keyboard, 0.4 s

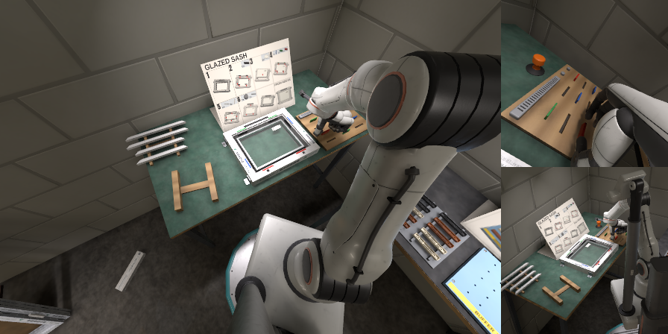R 356 665 566, 5 100 4, 87 -6 49, 25, tips 23 33 155, 24 98 156, 9 62 105, -14 57 94, -30 56 84. Base. Camera 698, 0 87 48, 100 0 0

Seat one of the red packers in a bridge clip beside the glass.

> f8 s1 x1 little -1 0 1
